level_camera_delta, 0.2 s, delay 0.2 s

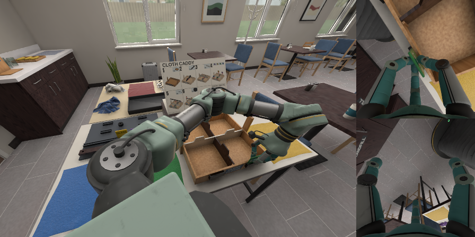R 478 305 -265, 0 100 0, -53 0 85, 142, tips 0 -82 147, 71 41 147, -71 41 147. L 332 465 281, -22 98 -1, -27 -6 96, 4, tips 0 12 147, 7 -6 146, -6 -6 146. Base. Head 58 40. Camera 545, 0 64 77, 100 0 0

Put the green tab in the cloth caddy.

R500500500500500500500 L500499500500500500521t500510499i511495500m489495500 B500500500
